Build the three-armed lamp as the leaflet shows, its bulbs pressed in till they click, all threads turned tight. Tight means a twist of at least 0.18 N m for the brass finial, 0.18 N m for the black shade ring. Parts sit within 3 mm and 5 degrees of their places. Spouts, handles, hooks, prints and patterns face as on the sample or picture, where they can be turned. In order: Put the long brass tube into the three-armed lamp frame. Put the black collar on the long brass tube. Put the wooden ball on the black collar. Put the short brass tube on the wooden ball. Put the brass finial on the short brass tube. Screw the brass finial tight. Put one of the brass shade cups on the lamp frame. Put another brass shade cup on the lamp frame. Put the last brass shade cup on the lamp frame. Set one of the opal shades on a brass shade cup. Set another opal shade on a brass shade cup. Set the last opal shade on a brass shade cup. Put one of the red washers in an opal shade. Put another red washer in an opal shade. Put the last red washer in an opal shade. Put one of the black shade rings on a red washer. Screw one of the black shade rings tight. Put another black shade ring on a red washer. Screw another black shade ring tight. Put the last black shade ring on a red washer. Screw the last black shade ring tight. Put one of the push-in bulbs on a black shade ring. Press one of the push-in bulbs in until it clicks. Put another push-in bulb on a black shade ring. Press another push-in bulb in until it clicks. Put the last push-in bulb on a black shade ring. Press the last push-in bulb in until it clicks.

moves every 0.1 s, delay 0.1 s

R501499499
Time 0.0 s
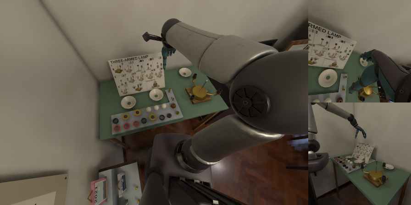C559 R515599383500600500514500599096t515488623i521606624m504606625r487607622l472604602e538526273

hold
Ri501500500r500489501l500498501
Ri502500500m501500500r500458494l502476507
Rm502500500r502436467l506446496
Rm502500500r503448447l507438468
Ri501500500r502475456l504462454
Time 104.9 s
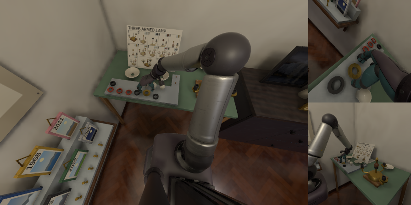C559 R485648364500600500400500492066t515506624i523587625m506587626r490540566l478539560e540540309

R501510499
R501507499t500505500i500495500m500495500
Rt500505500i500495500m500495500
Ri500495500m500495500
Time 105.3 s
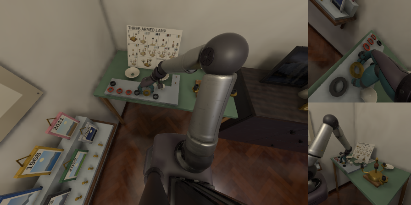C559 R485652364500600500400500497057t515511624i523582625m506583626r490540566l478539560e541541310

Rt500504500i500495500m500494500
Rt500499500i501500500m500494500
Rt500503500i500499500m500499499l501500499
Rt500509500i500497500m500498499r500500498l501501498
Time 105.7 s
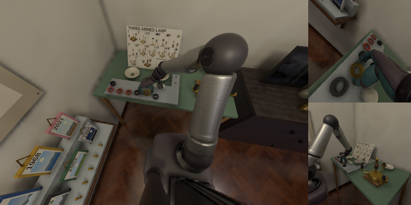C559 R485653364500600500400500497051t515512624i524579625m506577626r490540566l478539560e541541310

Rt500514498i499494499m500497498r500500497l501500497
Rt500512499m500495499r500500497l501500497
R501499499t501512498i499493499m500493498r500500497l501500497
Rm500493499r500500497
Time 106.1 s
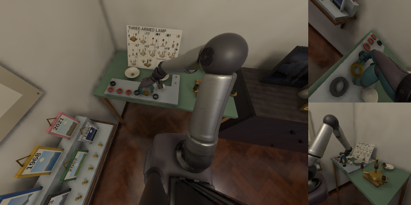C559 R485653364500600500400500497049t515514624i524579625m506578625r490540563l479539557e541541310

Rr500500497l500500498
Rr500500497l500500498
R501499499
Rr500501497l500501498
hold
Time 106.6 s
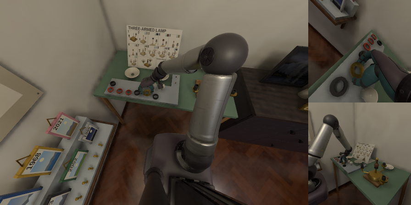C559 R485653364500600500400500497049t515514624i524578625m506578625r490540559l479539554e541541310

R501495499
R501488499500501500500r500501499l500501499
R507478499500504500500
R516469498500510500500
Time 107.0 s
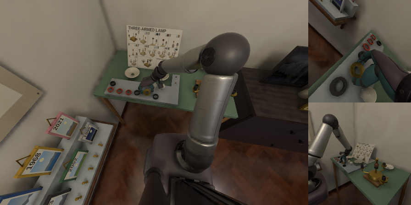C559 R485651364500600500400500498049t515514624i524578625m506578625r490541557l478541552e541540309

R530464498500516500500r500501499l500501499
R542463498500520500500
R552466498500522500500
R557470498500523500500
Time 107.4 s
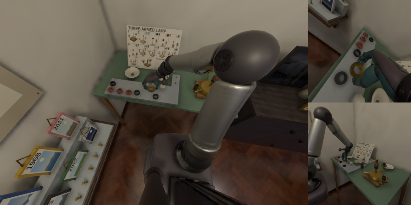C559 R496639364500600500401500516049t515514624i524578625m506578625r490542556l478542551e543534298

R559472498500524500500
R560474498500524500500
R561476498500524500500
R561478498500524500500
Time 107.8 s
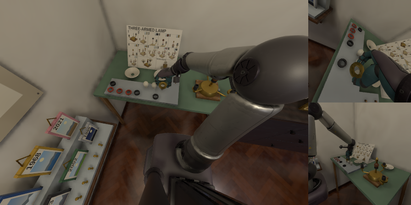C559 R515630364500600500410500543049t515514624i524578625m506578625r490542556l478542551e545529284

R562479498500524500500
R562481498500523500500
R563482498500523500500
R563484498500523499500
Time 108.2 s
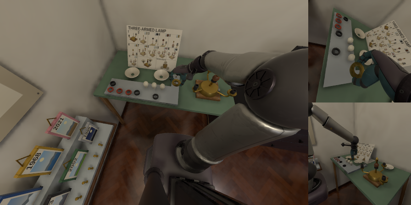C559 R536623364500600500425500566049t515514624i524578625m506578625r490542556l478542551e545527274

R564486498500524499500
R564489498500524499500
R559495498500520500500
R549503498500513500500
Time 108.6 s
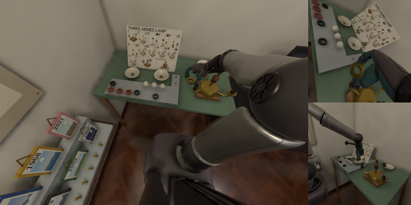C559 R558619363500600500447500585049t515514624i524578625m506578625r490542556l478542551e545526270

R534506499500507500500
R518505499
hold
hold
